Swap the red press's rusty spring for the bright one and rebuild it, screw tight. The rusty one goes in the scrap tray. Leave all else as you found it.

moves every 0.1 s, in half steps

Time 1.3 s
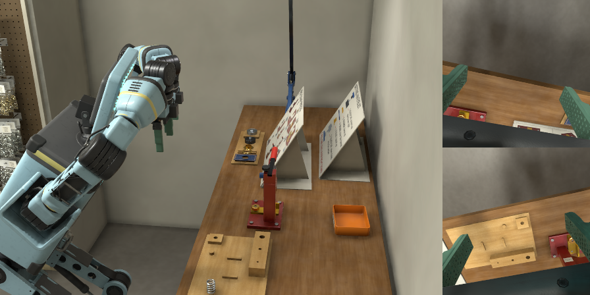C524 R455671638500600500516500599110e421653579 L453688714501600499516501599110e414645779

hold
R500494500 L500494500e493490497
R497478501e497482501 L497480501e481470492
R496462500e494466504 L496462500e476452490
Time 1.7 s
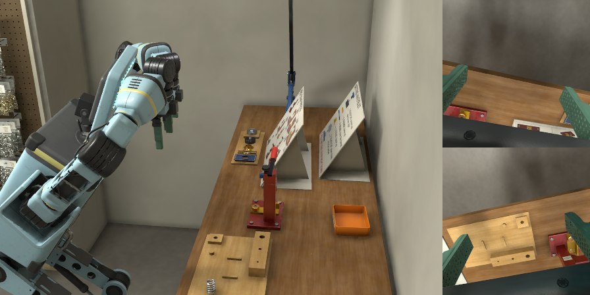C524 R455669638500600500516500599110e421651580 L453685714501600499516501599110e412642778

R497454501e491458505 L498452499e479446489
R500452500e491456507 L500452500e483448489
R503458499e493460506 L502458501500500500500e486454492
R503466499e495464502 L504466500e492456494
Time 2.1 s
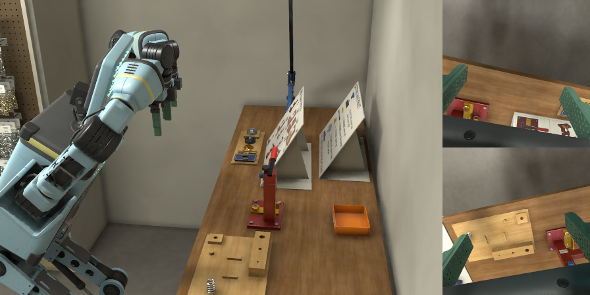C524 R455657639500600500516500599110e419641581 L453674714501600499516501599110e408631776

R503484499e497474497 L503482499e497468497
L503496499e499486497
R503502499 L502502501
hold
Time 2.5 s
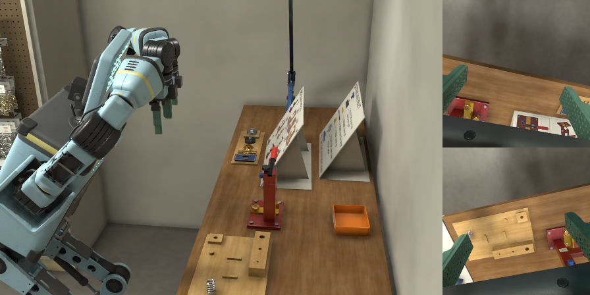C524 R455656638500600500516500599110e419638581 L454673714501600499516501599110e407627775

hold
hold
B503501500
B512504500
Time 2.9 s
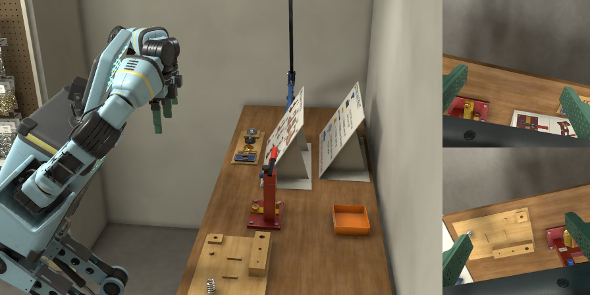C524 R455656638500600500516500599110e419638581 L454672714501600499516501599110e407627775

B524508499
B536511499
B546514499
R506502500 B553516499
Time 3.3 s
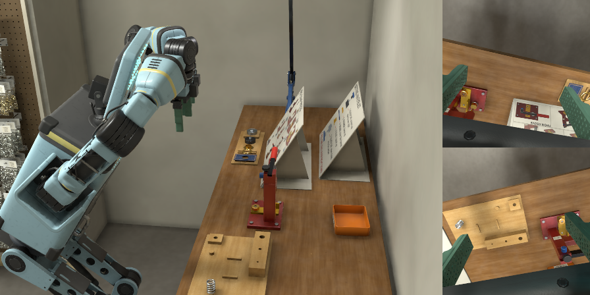C524 R473656641500600500516500599110e434638583 L472673716501600499516501599110e423627777

B557518499
B558519499
B558519498
B556517498
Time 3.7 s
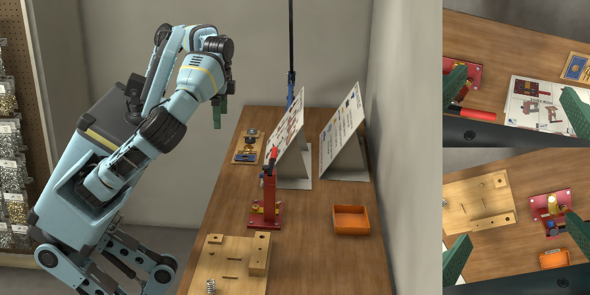C524 R501656644500600500517500599110e461638587 L500673720501600499517501599110e450627781

B550515499
B543513499
B533511499
B522507500
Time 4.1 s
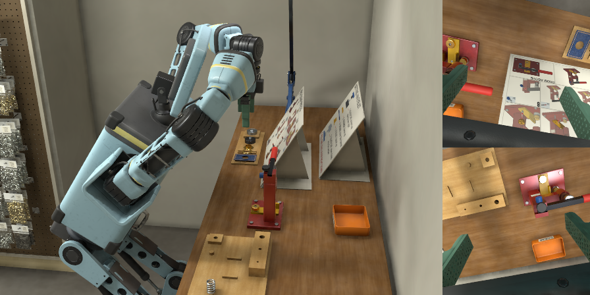C524 R520656647499600500517500599110e481638589 L519673722501600499517501599110e471627783

B510503500
hold
hold
hold
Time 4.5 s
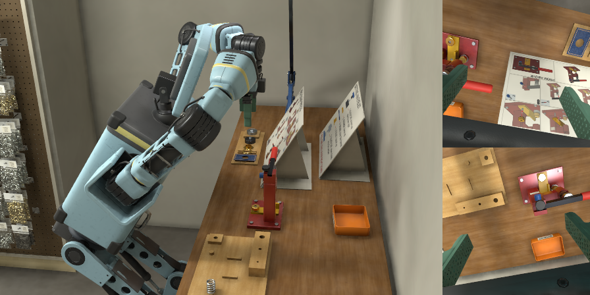C524 R520656646500600500517500599110e483638589 L519673722501600499517501599110e474627784

hold
hold
hold
hold
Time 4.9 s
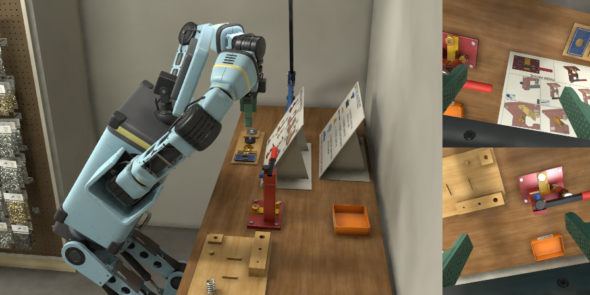C524 R520656647500600500517500599110e483638589 L519673722501600499517501599110e474627784

R503510503500508500460 L503504497498506499460
R507522505500516500460 L507508494495514496460e518516514
R512532507500524500460 L511514489493522495460e531528524
R515540511500532500466 L512518487492530494461e538534524
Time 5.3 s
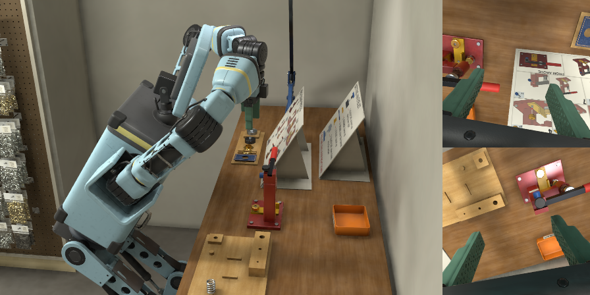C524 R522662648500600500531500595073e484639589 L521675720503600495530504595067e477630786

R514544512500534500500 L514518486490532494500e536536523
R514546512500534500500 L515518485490532494500e527530518
R515546511500536500500 L512518486490532494500e520524515
R515546511500536500500 L512518486490532494500
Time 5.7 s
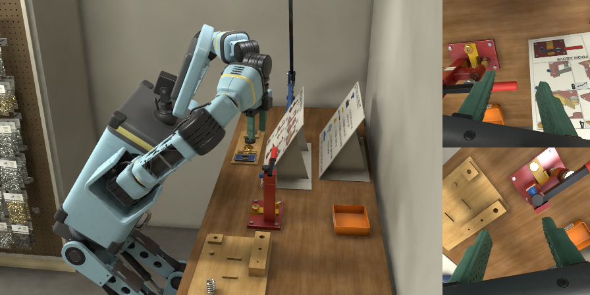C524 R525672650500600500556501583060e486641589 L524679717506599486553508585050e484637791

R514544512500534500500 L512518486490532494500
R514546512501536498500 L515520485490532492500
R514546512501536498500 L514520486490532494500
R515546511502536501500 L512518486490532494500
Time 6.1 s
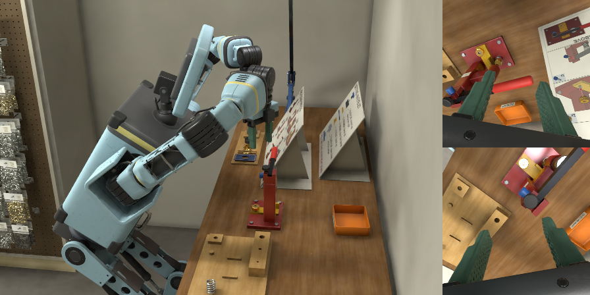C524 R528681653500600499574500567060e488643589 L527683714507597478570510570050e487641793

R517544511502534501500e519524501 L512518486490532494500
R517546511500534500500e520524504 L513518484490532494500
R516548513500534500500 L512518486490532494500
R514546512500532500500 L512518487490532492500
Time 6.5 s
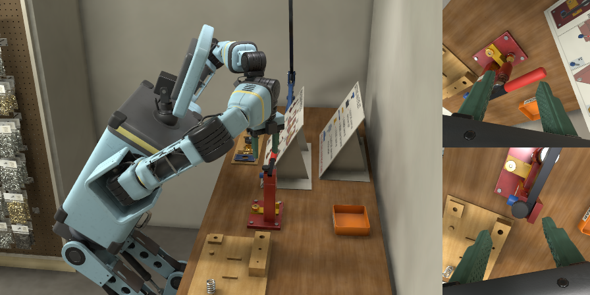C524 R532693656499600500591501542060e492647590 L530687711505595468587511547050e491646795

R514544512500522500500 L511518485490532492500
R515540511501510498500 L511518485490532494500
R508524506 L512518486490532494500
R502508501500500500500 L512516486490532494500
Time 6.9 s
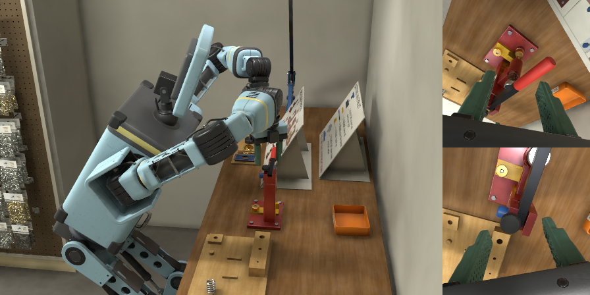C524 R535699657500600500594500535060e494650591 L533691707502592461597508523050e495651796

L511516485490532494500
L510518487490532494500
L511518485490532494500
L512520481490532494494
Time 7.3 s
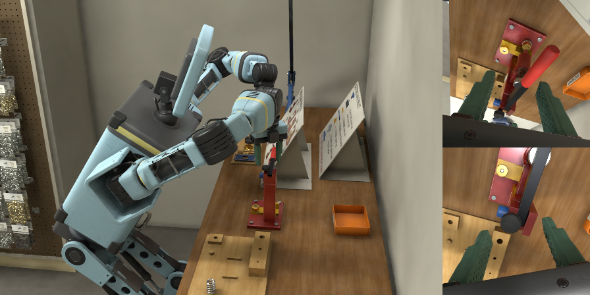C524 R534699657500600500594500535060e494650591 L535695704496589454600504498050e499656796

L517528464490528494500
L521532444492522494500
R500500500 L522534431497514497500
L523532429498506499500
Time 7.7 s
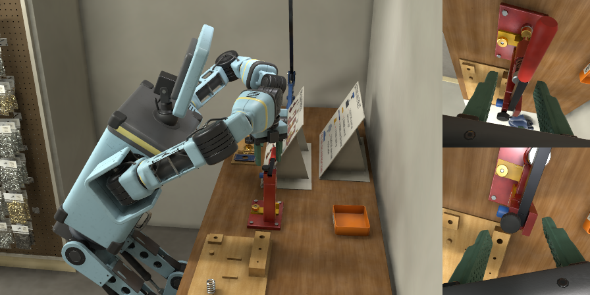C524 R534699657500600500594500535060e494650591 L540702691491587451599500483044e507657788

L517526442
L512518460
L506508479
hold
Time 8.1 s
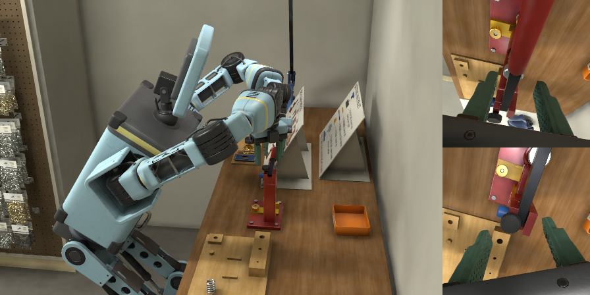C524 R534699657500600500594500535060e494650591 L542705684491587451599501483044e513656780

L500500500
L500500500
R500502500500500500480 L499502497501500498486
R494514500 L493508484
R488524502500500500485 L489514474500498500489
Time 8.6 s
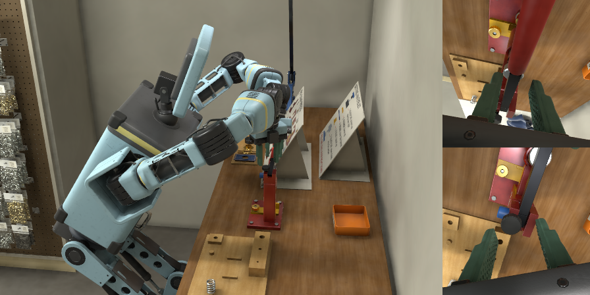C524 R534701658500600500594500535040e494651591 L542706682492587451599500483030e513656779

R491528501 L490522477
R496528500 L493526484
R499518502 L499518493
hold
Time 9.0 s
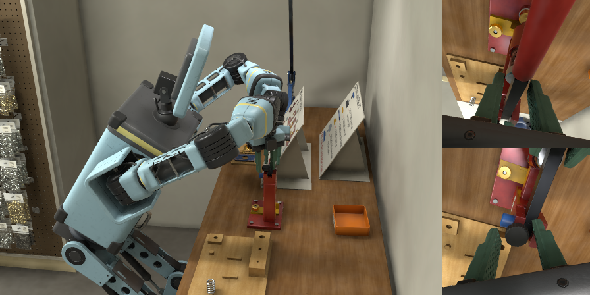C524 R532706658500600500594500535038e495653590 L540710678492587451599500484029e515656776

hold
R500500500500500500462 L500498500500500500472
hold
hold
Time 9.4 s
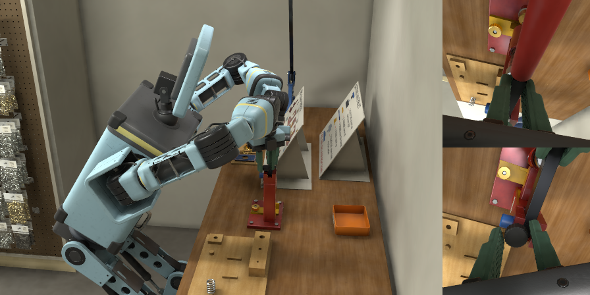C524 R533706658500600500594500535025e495653590 L540711678492587451599500484014e515656776

hold
R500500500500496500500
R500500500500480500500
R501500498500458500500
